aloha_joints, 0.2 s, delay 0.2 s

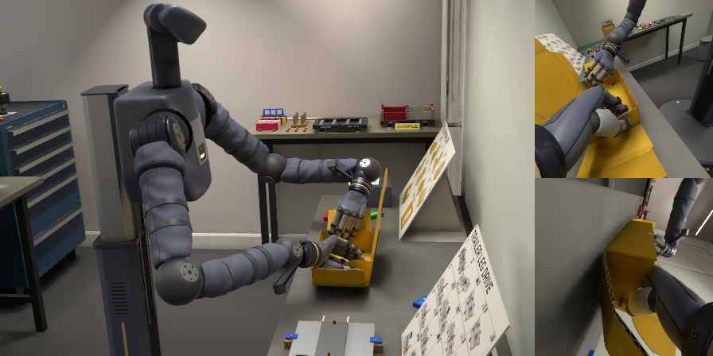R joints 15 46 -51 113 13 -16 -43, 502 -99 43, 89 7 -46, -5 100 5, 0, tips 14 40 124, 20 54 125, 4 52 126, -12 52 122, -27 50 110. L joints 38 25 -36 75 93 -98 -59, 451 117 53, -42 -13 -90, 11 98 -19, 0, tips 17 -41 124, 22 -55 125, 4 -52 126, -13 -49 122, -28 -50 109. Torso joints 713. Base. Camera 447 -1646 736, -9 96 -28, 100 8 -6
[0.664, 0.444, -0.631, 1.310, 1.624, -1.718, -1.033, 0.00, 0.017, -0.041, 0.124, 0.022, -0.055, 0.125, 0.004, -0.052, 0.126, -0.013, -0.049, 0.122, -0.028, -0.050, 0.109, 0.254, 0.797, -0.896, 1.974, 0.229, -0.286, -0.744, 0.00, 0.014, 0.040, 0.124, 0.020, 0.054, 0.125, 0.004, 0.052, 0.126, -0.012, 0.052, 0.122, -0.027, 0.050, 0.110, 0.713, 0.000, 0.000, 0.000]

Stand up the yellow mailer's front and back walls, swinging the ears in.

[0.656, 0.445, -0.635, 1.312, 1.612, -1.709, -1.041, 0.08, 0.016, -0.034, 0.124, 0.022, -0.062, 0.126, 0.004, -0.060, 0.126, -0.013, -0.056, 0.122, -0.027, -0.057, 0.109, 0.241, 0.789, -0.894, 1.970, 0.217, -0.291, -0.745, 0.00, 0.018, 0.062, 0.115, 0.020, 0.043, 0.121, 0.005, 0.046, 0.122, -0.012, 0.047, 0.120, -0.027, 0.051, 0.110, 0.712, 0.000, 0.000, 0.000]
